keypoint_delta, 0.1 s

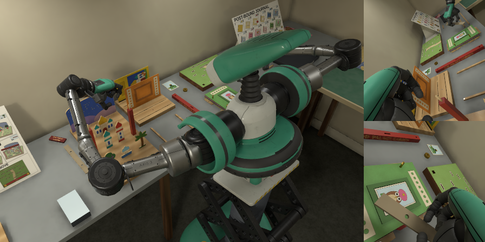R 320 913 1262, 1 100 1, -96 0 28, 9, tips 18 30 107, 18 63 108, 6 45 63, -10 43 56, -22 42 51. L -264 730 890, 15 96 22, -56 26 -78, 17, tips 17 -24 107, 17 -69 108, 6 -43 74, -10 -41 66, -21 -39 60. Base. Camera 992, 0 68 73, 100 0 0

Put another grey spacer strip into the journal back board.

R468505475492501506507501490t499507497i502491496m500499500r500500500l501499501 L500500500497501497502499504i500500500m500500500r500500499l500500500 B500500500
